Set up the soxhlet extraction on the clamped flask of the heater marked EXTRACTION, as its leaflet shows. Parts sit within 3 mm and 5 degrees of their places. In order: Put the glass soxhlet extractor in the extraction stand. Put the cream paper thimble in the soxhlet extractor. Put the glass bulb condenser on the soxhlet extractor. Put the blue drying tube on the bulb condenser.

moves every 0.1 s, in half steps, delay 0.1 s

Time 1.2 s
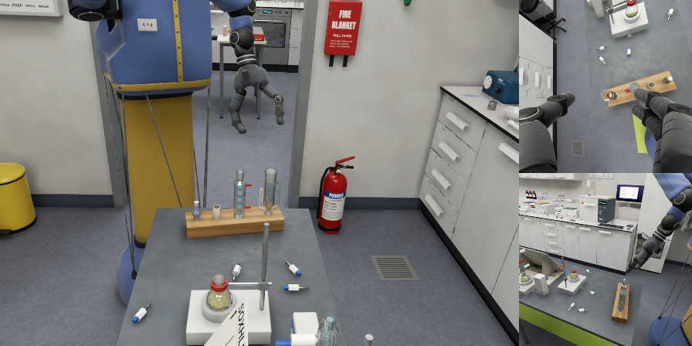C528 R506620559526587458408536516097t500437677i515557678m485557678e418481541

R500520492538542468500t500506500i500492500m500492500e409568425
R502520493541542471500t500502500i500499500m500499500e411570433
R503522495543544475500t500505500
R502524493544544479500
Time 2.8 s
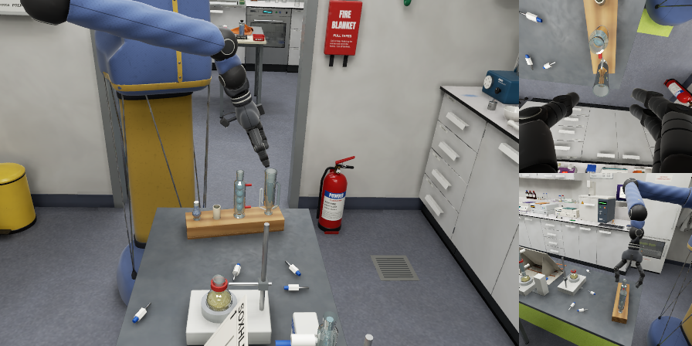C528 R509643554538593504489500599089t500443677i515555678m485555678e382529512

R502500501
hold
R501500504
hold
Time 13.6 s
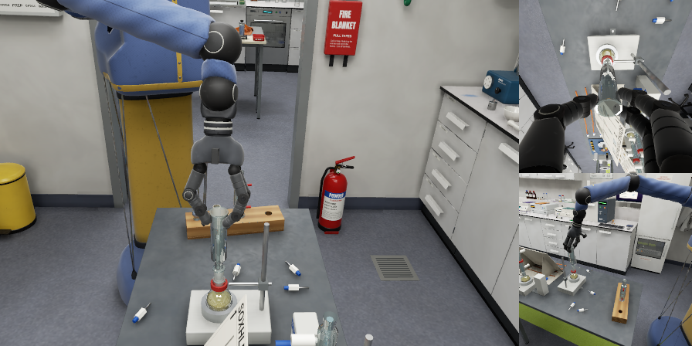C528 R482629442500595468600498497027t500477676i515529678m485524677e387521515

hold
hold
hold
hold
hold
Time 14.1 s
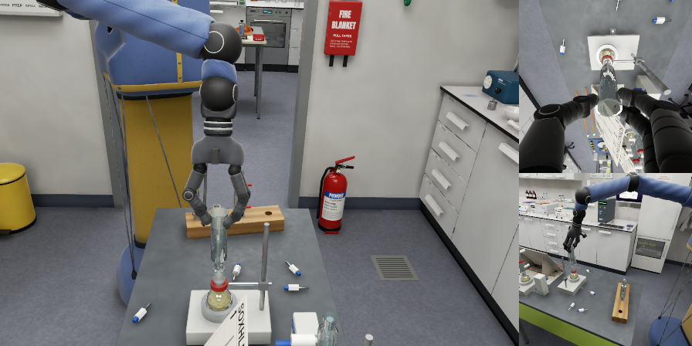C528 R482629442500595468600498497027t500477676i515529678m485524677e387521515

R502498501
R502500501
R501504502t500525490i500474491m500480493
R501506504
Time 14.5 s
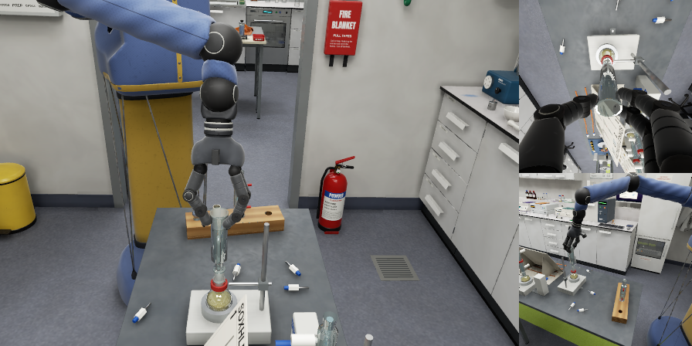C528 R483630442500595468600498497027t500477676i515529678m485524677e388521515

R501508504
R501508504
R501510504
R501508504
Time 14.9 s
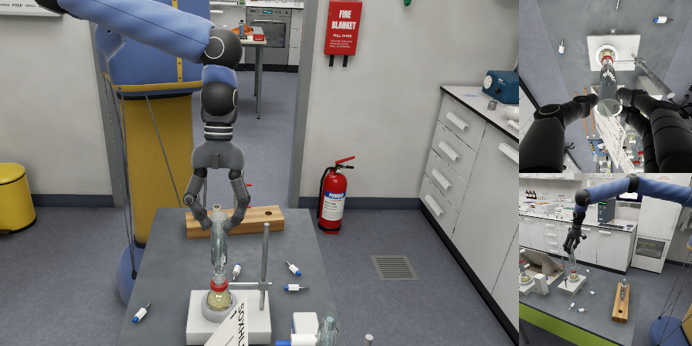C528 R483632442500595468600499497027t500477676i515529678m485524677e388523514

R501508504
R501508504
R501508504
R501506504
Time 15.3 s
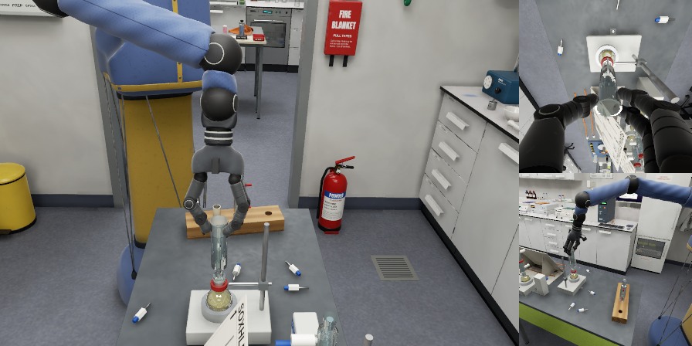C528 R483635442500595468600499497027t500477676i515529678m485524677e388525514

R501508504
R501508504
R501504504
R501496502
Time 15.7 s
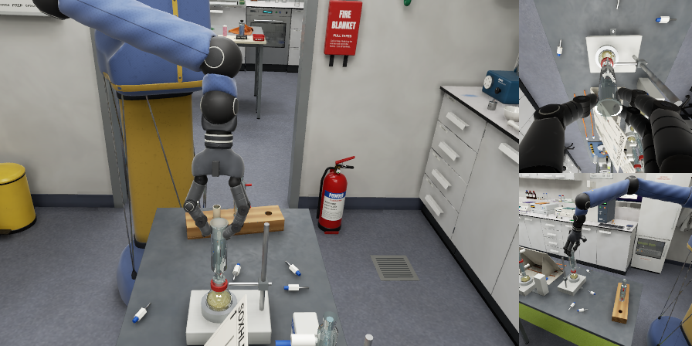C528 R483636442500595468600499497027t500477676i515529678m485524677e388526514

R501496502
hold
hold
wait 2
Rt500515495i500485496m500489497
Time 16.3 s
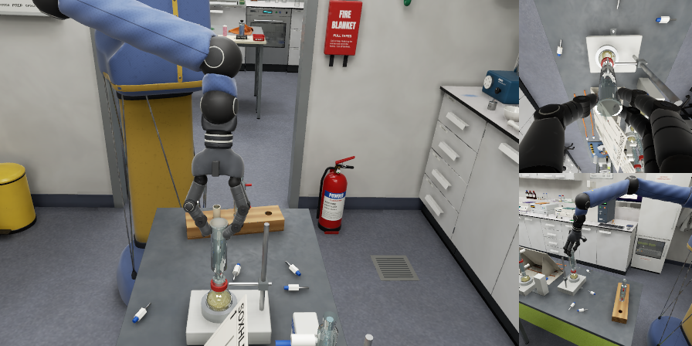C528 R483636442500595468600499497031t500475677i515530678m485526678e388526514

Rt500501500i500499500m500499500
Rt500499500i500501500m500501500
Rt500498500i500502500m500502500
Rt500497500i500503500m500503500
Rt500491500i500507500m500507500
Rt500488500i500510500m500510500
Ri500505500
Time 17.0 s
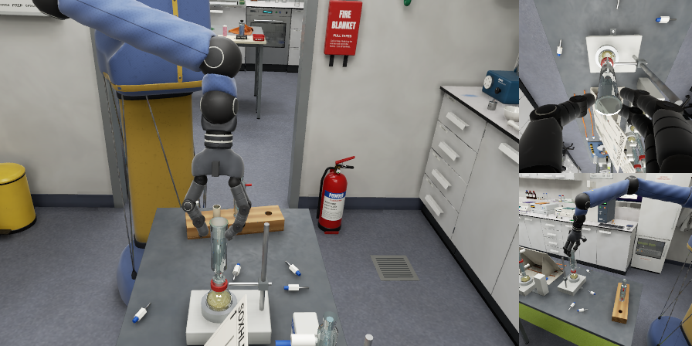C528 R483636442500595468600498497046t500466677i515537678m485532678e388526514

Ri500500499
Ri500498500
R502488506
R501466510
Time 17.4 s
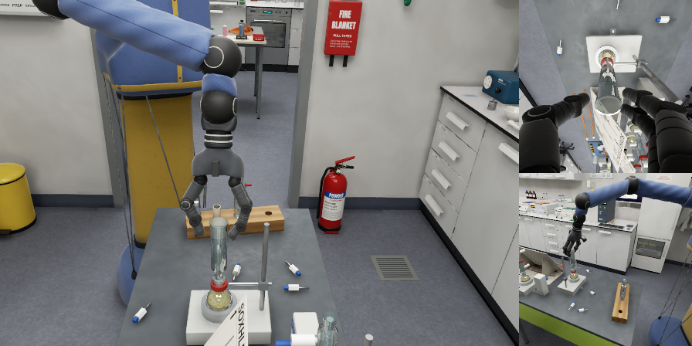C528 R483636442500595468600498497053t500461677i515537678m485537678e388525514

R500444521500496500500
R497432539502490499500
R493446561504482501500
R491478580506472500500e455478495
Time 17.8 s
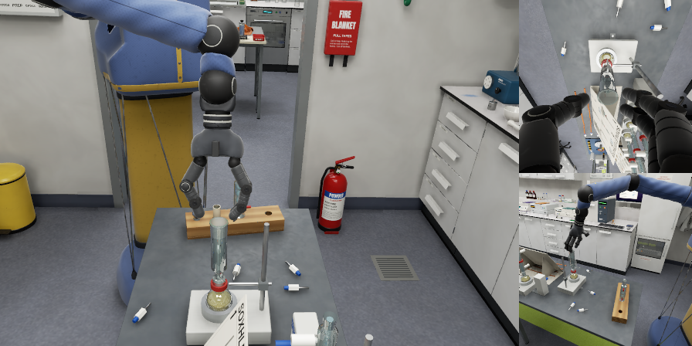C528 R482625447502595469600498502053t500461677i515537678m485537678e384520514

R492506592509464502500
R489518595511462501500
R489516595511460501500
R489516595511460503500e461502495
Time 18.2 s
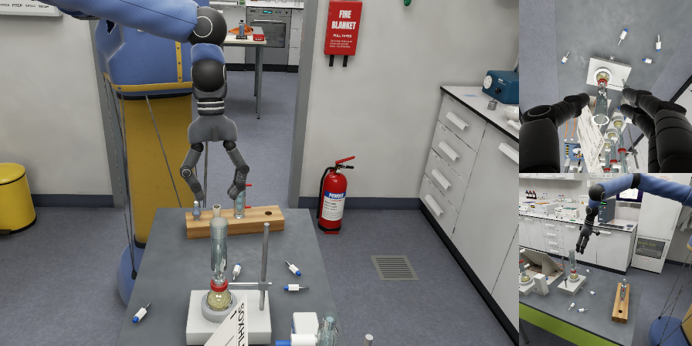C528 R480626466509596475596498526053t500461677i515537678m485537678e373516513

R489516597511462503500e470502497
R490516599511462503500e476504497
R489516597512460505500
R489516595510460505500
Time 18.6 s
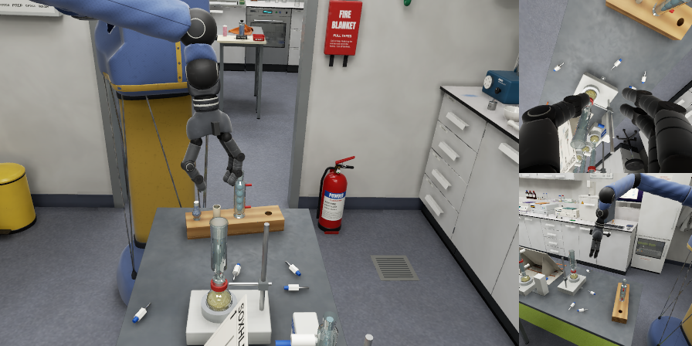C528 R478630488513598485583497555053t500461677i515537678m485537678e364515512

R491518597510460505500
R491518597510460505500e498504499
R491516597510462505500e504498501
R490516599509462508500e513502500
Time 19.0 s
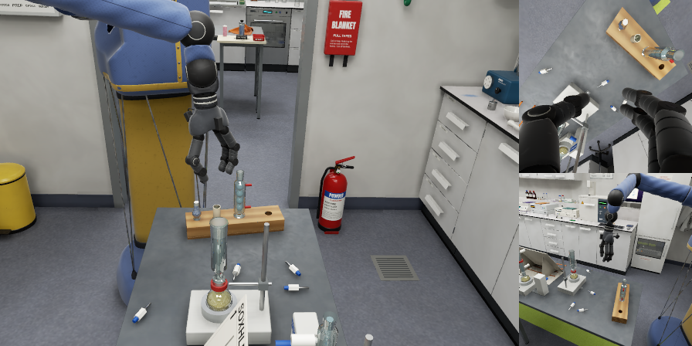C528 R476634508512599495565496576053t500461677i515537678m485537678e363515512

R490518599509460508500e515506500
R491516597507460508500
R491516597507462508500
R492516598507462508500
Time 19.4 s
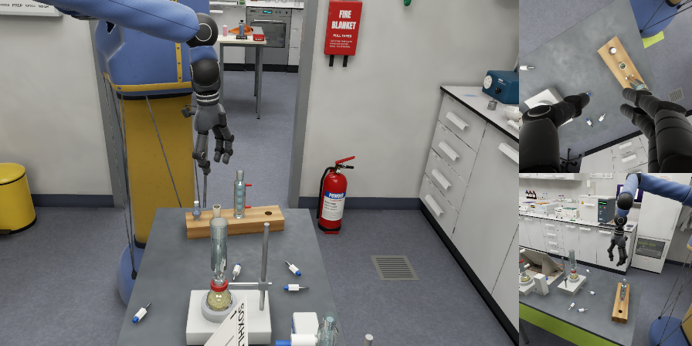C528 R474637526508600501544496590053t500461677i515537678m485537678e366515512

R495524587505464509500
R503536566504472507500e545514503
R509540543504482505500
R510530520
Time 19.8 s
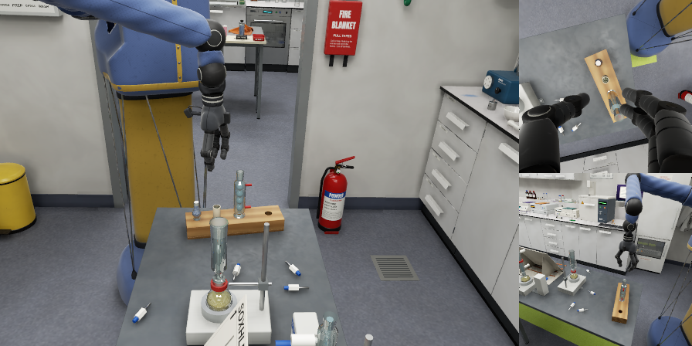C528 R474645543501600505521495598053t500461677i515537678m485537678e376517513

R506518507
R503510503
hold
R503500503
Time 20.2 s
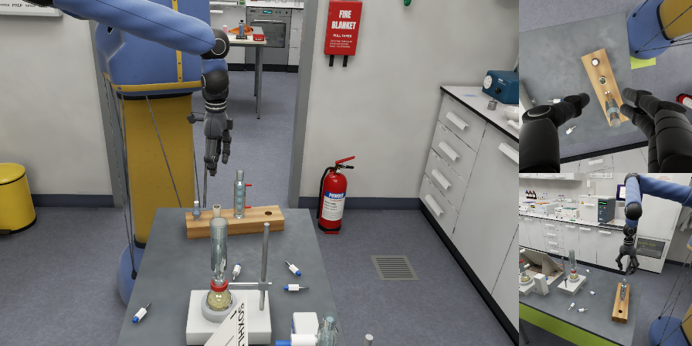C528 R474648543501600506521494598053t500461677i515537678m485537678e378519513

hold
hold
hold
hold
R501520502t500505500i500495500m500496501
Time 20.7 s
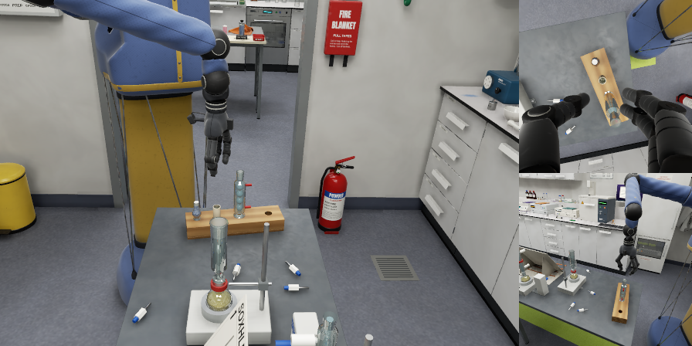C528 R475648543501600506521494598053t500461677i515537678m485537678e378520513

R501546502
R501576502t500506500i500495500m500495500
R500596500t500505500i500495500m500494500e517566495
R499608498t500507498i500495499m500494499e513572494
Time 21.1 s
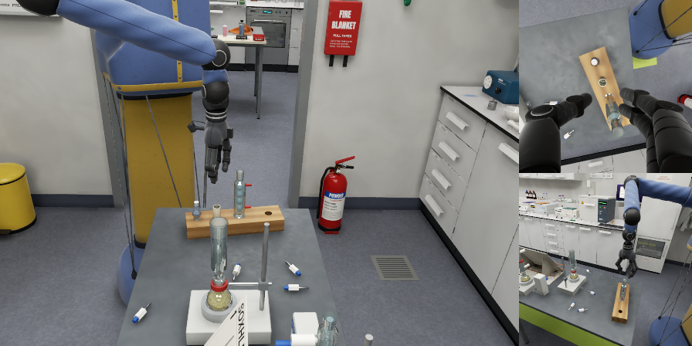C528 R475660543501600506521494598043t500467677i515532678m485532678e381530512

R499604498t500502500i500497500m500497500e511576497
R499588502e510568499
R501568504e511550501
R501544504
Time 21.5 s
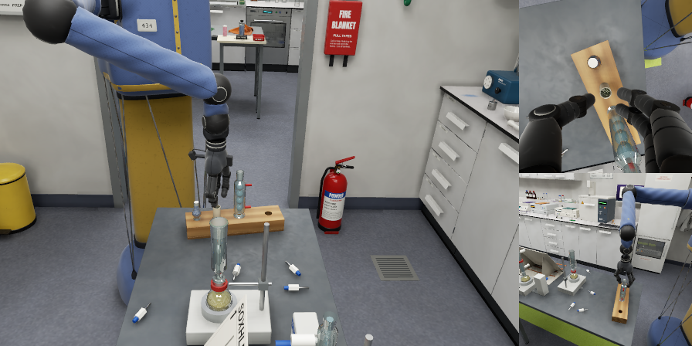C528 R474679542501600506521494598036t500470676i515529678m485528678e383541512

R501524502
R501512502
R501506502
hold
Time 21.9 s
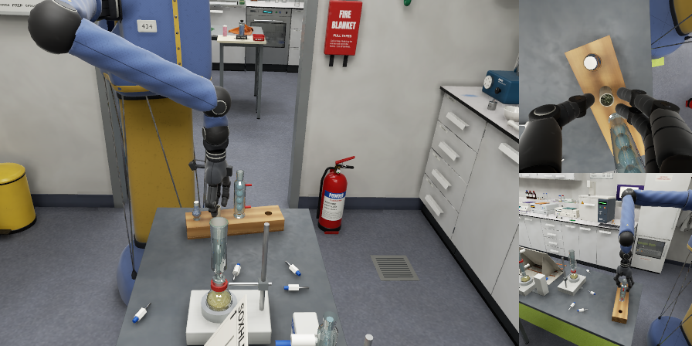C528 R474686543501600506521494598036t500470677i515528678m485529678e384546512

hold
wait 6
R499498502t500505500i500495500m500495500
R497498505
Rt500505500i500495500m500495500
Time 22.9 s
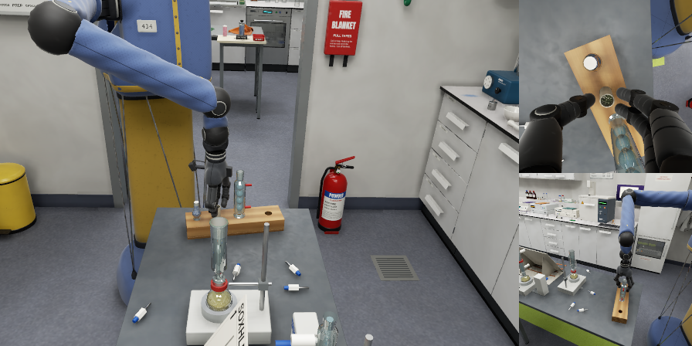C528 R474687543501600506521494598031t500472677i515526678m485526678e384546512

Rt500505500i500495500m500495500
R501498502t500505500i500495500m500495500
Rt500505500i500495500m500495500
Rt500505500i500495500m500495500
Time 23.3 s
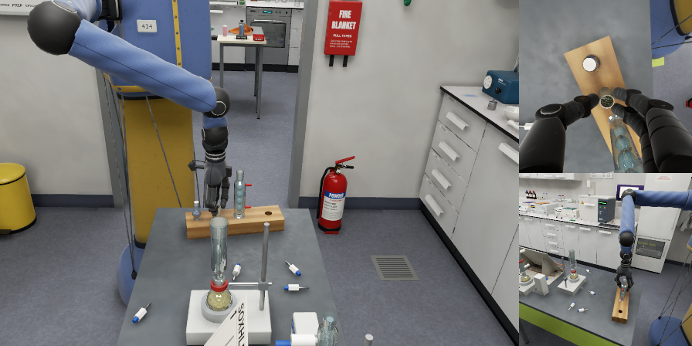C528 R474687543501600506521494598019t500479677i515520678m485520678e384546512

Rt500501500i500495500m500495500
Rt500502499i500498499m500498499
Rt500506497i500496498m500497498
Rt500511496i500495498m500495498
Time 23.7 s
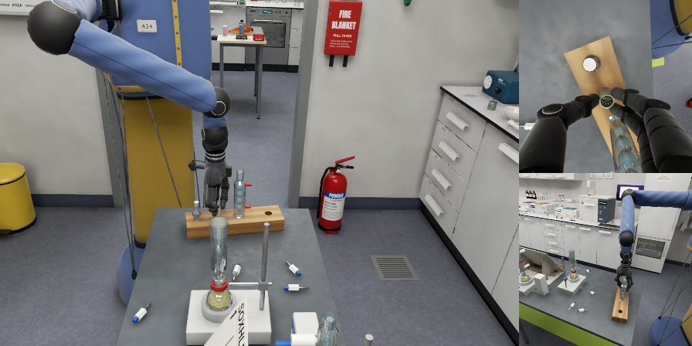C528 R474687543501600506521494598016t500479677i515518678m485518678e384546512

R501494502t500511496i500493498m500493498
R501478502
R501460502i500492497
R501444502
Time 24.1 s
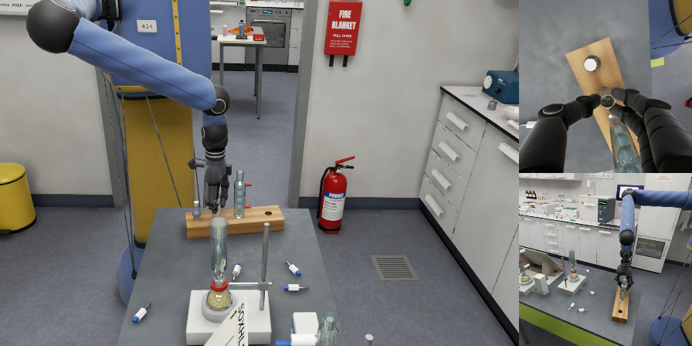C528 R474683543501600506521494598014t500482676i515518678m485517678e383543512

R502436501
R498428492e483450499
R492422480500504500500e475444499
R486416460500506500500
